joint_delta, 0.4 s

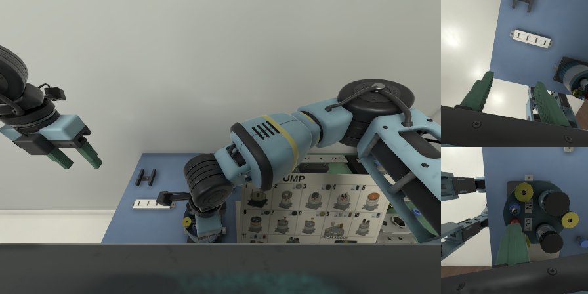R joints 102 7 -103 121 86 -71 12, 238 43 180, -2 10 -99, 98 22 1, 0. L joints 119 72 -95 126 -76 98 -125, 326 330 328, 0 0 -100, 2 -100 0, 60. Torso joints 516. Base. Head 0 46. Camera 92 -1 622, 70 0 -72, 0 -100 0

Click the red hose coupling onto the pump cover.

R485494478491477508502501 L503501503498501502498500 T499 B500500500
